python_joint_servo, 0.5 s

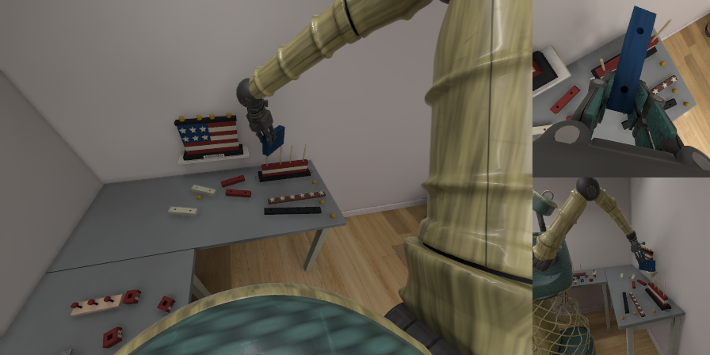R joints 140 16 32 103 -70 -59 109, 791 -159 318, 28 -31 -91, -75 -66 0, 30. Torso joints 674. Base. Head -12 44. Camera 131 -17 727, 71 -15 -69, -20 -98 0
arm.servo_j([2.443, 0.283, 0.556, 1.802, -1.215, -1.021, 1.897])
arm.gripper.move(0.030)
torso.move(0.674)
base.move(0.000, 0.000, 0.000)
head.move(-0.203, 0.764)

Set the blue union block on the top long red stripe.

arm.servo_j([2.363, 0.207, 0.519, 1.585, -1.064, -1.162, 2.069])
arm.gripper.move(0.000)
